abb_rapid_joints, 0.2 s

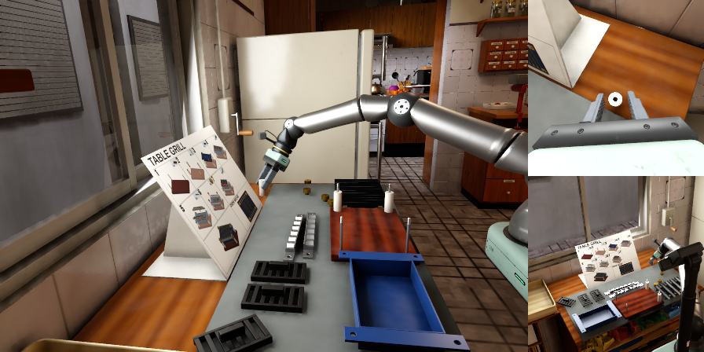R joints 34 63 20 45 14 54 -64, 783 -256 41, 50 29 -82, 50 -87 0, 42. Torso joints 480. Base. Camera 568 865 410, 17 -94 -29, -98 -17 -5
MoveAbsJ [34.3,63.3,20.0,45.1,14.0,54.4,-64.2], vmax, fine, tool0;
g_MoveTo 42.1;
Set_torso [479.9];
Set_base [0.0,0.0,0.0];

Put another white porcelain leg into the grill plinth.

g_MoveTo 15.2;
Set_base [-0.2,0.0,0.0];
